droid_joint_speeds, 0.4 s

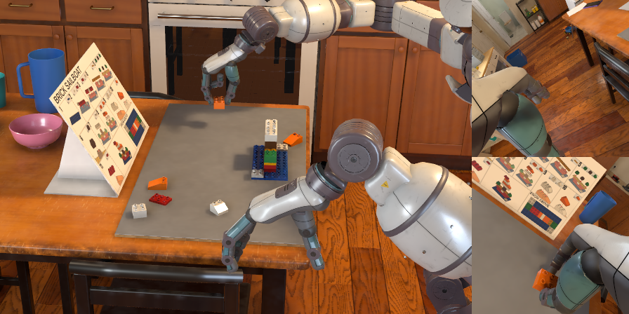R joints 120 70 -84 104 67 -59 36, 797 -409 101, 1 0 -100, 100 6 1, 13, tips 21 33 153, 24 79 155, 9 55 79. L joints 44 71 25 110 72 -91 11, 621 594 229, 0 0 -100, -100 0 0, 119, tips 21 13 152, 30 -130 154, 6 -130 154. Torso joints 282. Base. Camera 632 1672 969, 5 -89 -45, -100 -6 1

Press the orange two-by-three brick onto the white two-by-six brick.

[0.14, -0.03, -0.03, 0.47, -0.15, -0.30, 0.51, 1.00, 0.000, 0.000, 0.000, 0.000, 0.000, 0.000, 0.000, 0.000, 0.000, 0.00, 0.00, 0.00, 0.00, 0.00, 0.00, 0.00, 0.00, 0.000, 0.000, 0.000, 0.000, 0.000, 0.000, 0.000, 0.000, 0.000, 0.000, 0.000, 0.000, 0.000]
